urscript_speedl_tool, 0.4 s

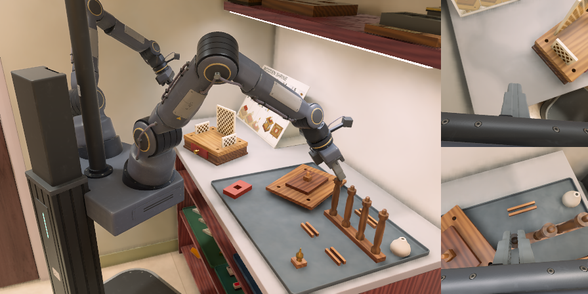R 353 547 991, 54 84 8, 16 0 -99, 10. L -185 520 1666, 50 86 2, -4 4 -100, 0. Base. Camera 707, 0 42 91, 100 -1 0

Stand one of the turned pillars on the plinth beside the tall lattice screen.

speedl(in_tool([0.027, 0.000, -0.040, 0.00, 0.00, 0.00]), a=5) # right
rq_move(255) # right
speedl(in_tool([0.000, 0.000, 0.000, 0.00, 0.00, 0.00]), a=5) # left
rq_move(255) # left
set_base([0.000, 0.000, 0.000])
